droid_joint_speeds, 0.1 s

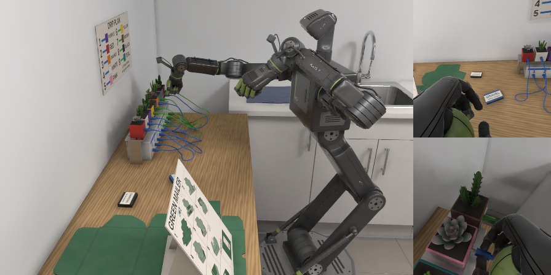R joints 82 36 -65 57 41 -99 123, 656 -407 128, 41 10 -91, -22 -95 -21, 1, tips 18 35 106, 18 57 108, 6 45 63, -10 43 56, -22 42 51. L joints 139 75 -96 124 97 -82 77, 393 247 335, 12 -41 -90, -96 -27 0, 9, tips 17 -30 106, 18 -64 107, 7 -44 74, -10 -40 66, -22 -39 59. Torso joints 433. Base. Camera 706 1512 764, -12 -90 -41, -99 14 -1

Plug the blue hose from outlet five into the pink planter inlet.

[0.05, -0.19, -0.01, -0.29, -0.08, -0.07, 0.17, 1.00, 0.011, 0.070, -0.051, 0.010, -0.061, -0.052, 0.000, 0.000, 0.011, 0.001, -0.003, 0.012, 0.000, 0.000, 0.000, 0.00, 0.00, 0.00, -0.01, 0.00, 0.00, 0.00, 0.90, 0.000, 0.000, 0.000, 0.000, 0.000, 0.000, 0.000, 0.000, 0.000, 0.000, 0.000, 0.000, 0.000, 0.000, 0.000, 0.000, 0.000, 0.000, 0.00]
